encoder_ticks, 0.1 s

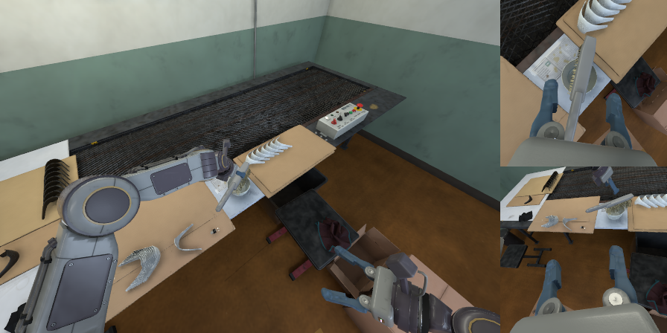R joints 146 66 48 128 20 -31 98, 344 -108 324, 18 84 -52, 98 -19 3, 72. L joints 127 18 24 76 26 -17 155, 582 249 197, 52 -1 -85, -2 -100 0, 72. Torso joints 416. Base. Camera 231 29 715, 59 25 -77, 38 -92 0
3713,2800,2598,3508,2279,1700,3163,72,3491,2252,2317,2917,2345,1851,3814,72,416,0,0,2048

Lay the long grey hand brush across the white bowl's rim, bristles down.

3713,2799,2598,3508,2280,1701,3163,72,3516,2257,2318,2936,2356,1841,3814,72,416,0,0,2048
